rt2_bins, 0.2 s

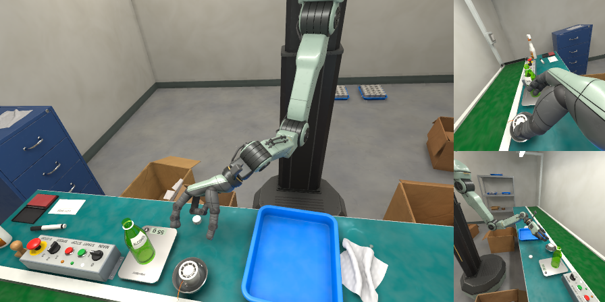R 720 -338 925, 76 -16 -63, -22 -98 -1, 90, tips 19 1 149, 30 110 150, 8 111 150, -14 48 79. Camera 1094 -102 1501, -76 -22 -61, -20 97 -11

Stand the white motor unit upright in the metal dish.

0 124 129 131 128 128 128 56 128 128 128 128 128 128 128 128 128 128 128 128
